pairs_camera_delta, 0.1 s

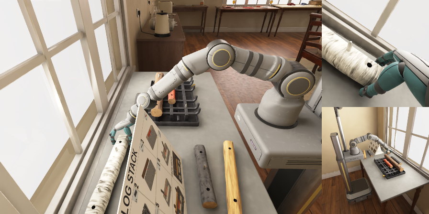R -165 152 792, -2 94 34, -99 -5 10, 62, tips 13 2 105, 18 77 106, 4 77 105. Base. Camera 1373, -1 -83 -56

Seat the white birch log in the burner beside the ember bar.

position x=+0 y=+2 z=+1 rotation rx=+0.0 ry=+0.0 rz=+0.1 grip=-10 thumb thumb_x=+0 thumb_y=+8 thumb_z=+0 index index_x=+0 index_y=-5 index_z=+0 middle middle_x=+0 middle_y=-3 middle_z=+0 | base forward=+0 left=+0 turn_left=+0.0
